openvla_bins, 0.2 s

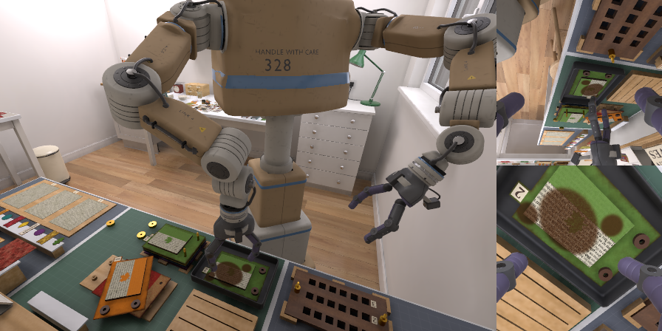R -33 235 576, -1 88 48, 95 -14 28, 77, tips 0 -53 147, 0 41 147. L 263 125 543, -58 69 43, -9 47 -88, 95, tips 0 56 146, 0 -55 147. Base. Camera 560, 1 -88 -48

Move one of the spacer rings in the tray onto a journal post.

150 147 122 128 110 118 120 128 132 128 128 123 128 128 128 128 128 128 128 192 128 128 128 128 128 128 128 128 128
